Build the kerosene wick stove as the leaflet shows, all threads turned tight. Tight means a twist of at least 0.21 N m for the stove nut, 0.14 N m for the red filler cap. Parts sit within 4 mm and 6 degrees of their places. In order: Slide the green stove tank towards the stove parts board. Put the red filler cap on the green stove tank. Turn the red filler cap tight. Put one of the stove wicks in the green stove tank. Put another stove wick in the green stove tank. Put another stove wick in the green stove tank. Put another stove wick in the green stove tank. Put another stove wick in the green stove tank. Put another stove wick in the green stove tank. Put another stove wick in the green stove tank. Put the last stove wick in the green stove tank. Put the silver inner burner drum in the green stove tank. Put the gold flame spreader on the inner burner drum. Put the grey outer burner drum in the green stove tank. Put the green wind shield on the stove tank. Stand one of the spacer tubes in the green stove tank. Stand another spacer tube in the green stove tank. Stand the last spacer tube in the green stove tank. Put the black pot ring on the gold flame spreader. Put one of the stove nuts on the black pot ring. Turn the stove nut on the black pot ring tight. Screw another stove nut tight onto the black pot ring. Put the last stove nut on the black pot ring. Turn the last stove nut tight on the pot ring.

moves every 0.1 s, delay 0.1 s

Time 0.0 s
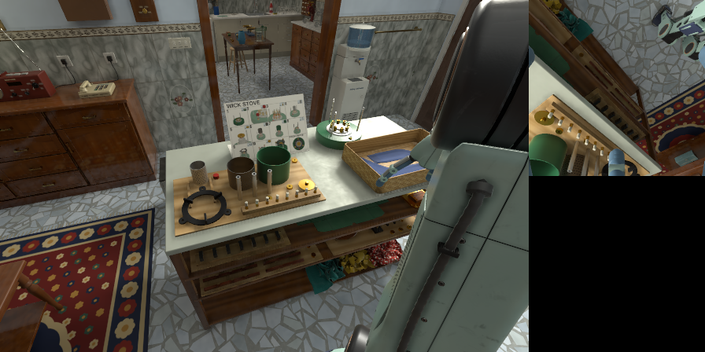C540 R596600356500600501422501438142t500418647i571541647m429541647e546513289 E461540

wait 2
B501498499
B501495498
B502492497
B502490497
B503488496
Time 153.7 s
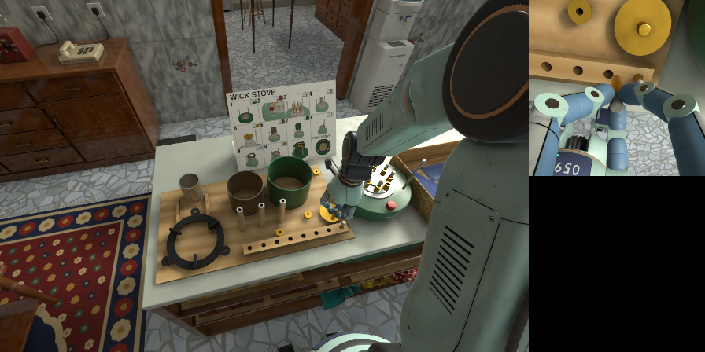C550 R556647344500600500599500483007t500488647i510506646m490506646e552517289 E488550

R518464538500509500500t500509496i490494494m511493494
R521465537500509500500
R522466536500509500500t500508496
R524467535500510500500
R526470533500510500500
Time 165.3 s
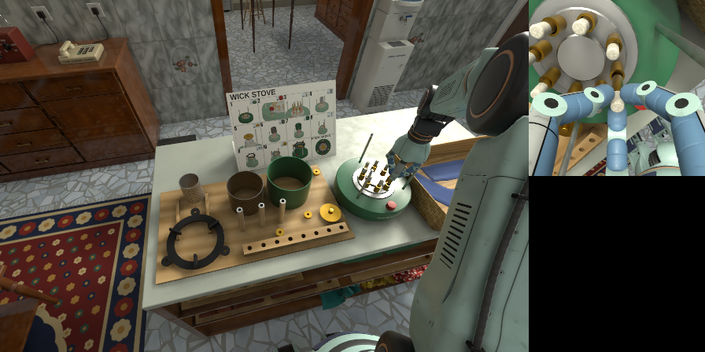C550 R605640371500600500538500407007t500489646i510506645m490506645e574532305 E488550

R500505500
R500505500
R500506500
R500506500
R499506500
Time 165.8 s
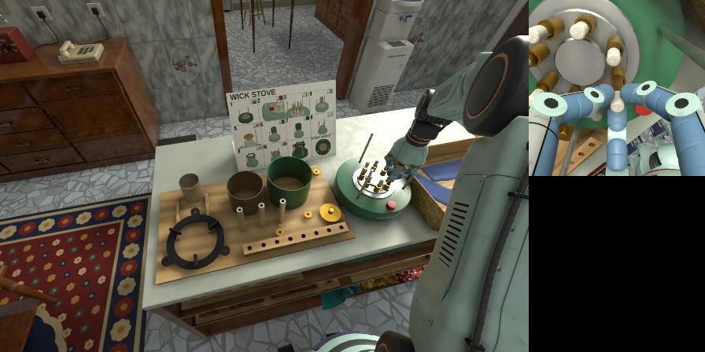C550 R606643372500600500538500407007t500489646i510506645m490506645e574533306 E488550

R499506500
R500506500
R500506500
R500505500
R500504500
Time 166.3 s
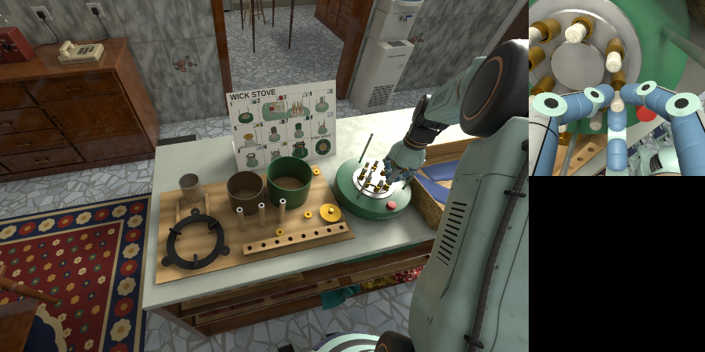C550 R605647372500600500538500407007t500489646i510506645m490506645e575534308 E488550

R500503500
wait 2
Rt500506497
Rt500503499i496498498m504498498
Rt500499500i501500500m499500500
Rt500497500i502501500m498501500
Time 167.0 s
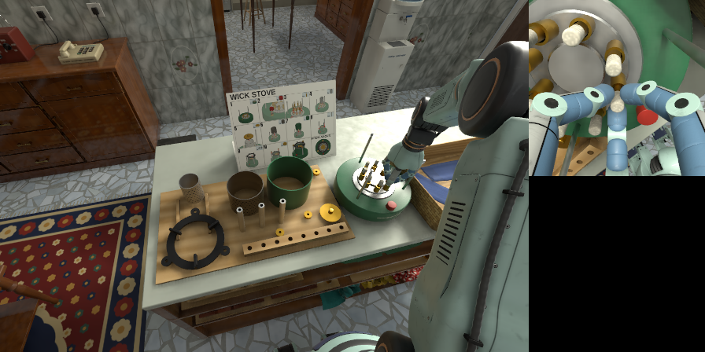C550 R605647372500600500538500407008t500488646i511506645m489506646e575535308 E488550

Rt500495500i504502500m496502500
Rt500492500i506504500m494504500
Ri506503501
Ri504502501m496502501
hold
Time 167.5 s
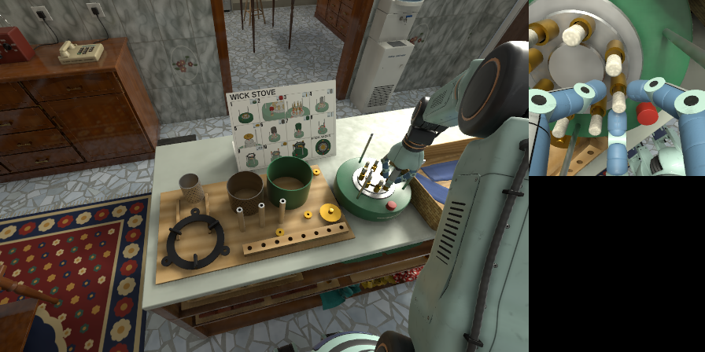C550 R605647372500600500538500407023t500480646i517509646m484510646e575535308 E488550

R500494500
R500485500
R500472500
R500461500
R498455500
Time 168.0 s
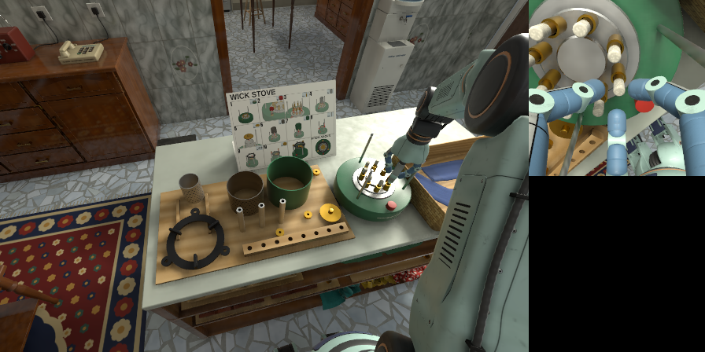C550 R605636372500600501538501407025t500479646i518510646m482510646e573530304 E488550

R494454500t500497500i503502500m497502500
R483457501500498500500t500485500i513508500m487508500
R470463502500494500500t500473500i523514500m477513500
R460471502499491500500t500474500i523514500m477513500
R455481501499489501500t500483500
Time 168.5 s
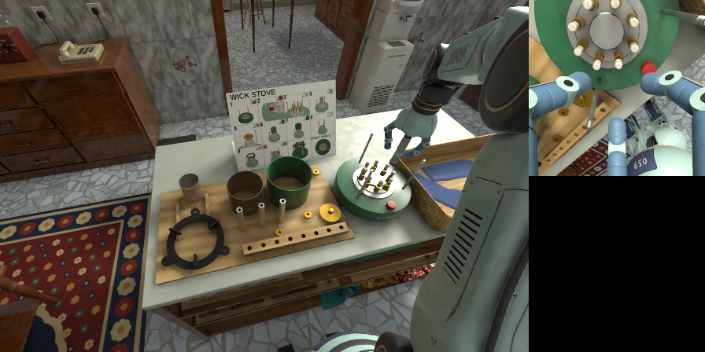C550 R596616372500600501543501410059t500461647i532519647m468519647e567523297 E488550

R449494501499487501500
R443505502500485500500
R440511503500484500500
R438513502500484501500
R438514502500484501500
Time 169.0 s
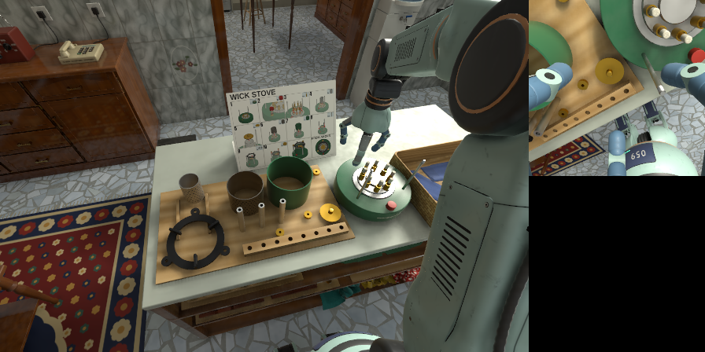C550 R566616373501600500566500424084t500449646i543525646m457525646e556520293 E488550

R439514501500485501500
R439514501500485501500
R439515502500484501500
R439515502500484501500
R438514502500484501500
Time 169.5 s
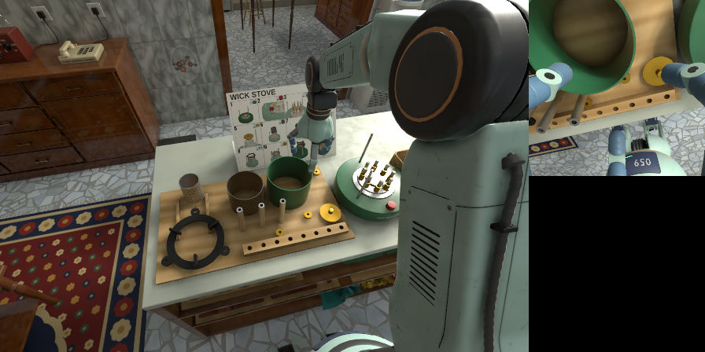C550 R532624374500600500585500447084t500449646i543525646m457525646e545522297 E488550

R439514502500484501500
R439514502500484501500
R439514502500484500500
R439514502500485500500
R439514502500485501500
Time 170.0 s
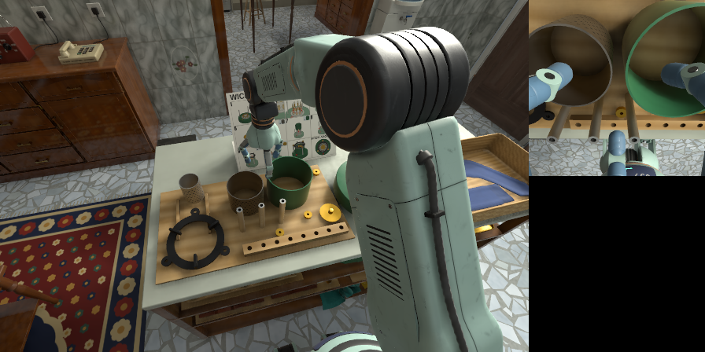C550 R495632375501600500597499478084t500449646i543525646m457525646e527533304 E488550

R440514502500484501500
R439514502501484501500
R439514501501484501500
R439514501500485501500
R440514502500485501500
